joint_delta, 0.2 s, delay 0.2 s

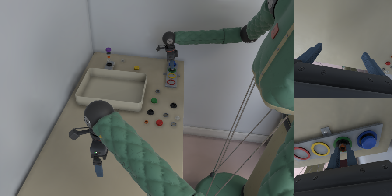R joints -11 49 0 102 49 -97 9, 498 -596 845, -20 0 -98, 0 -100 0, 18. L joints 47 57 -54 108 68 -94 43, 716 367 1075, 0 0 -100, 0 -100 0, 110. Torso joints 917. Base. Camera 543 867 1803, 6 -75 -65, -99 -12 4

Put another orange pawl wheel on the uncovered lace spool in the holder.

R453492536529481573495489 L500500500501500500500500 B500500500
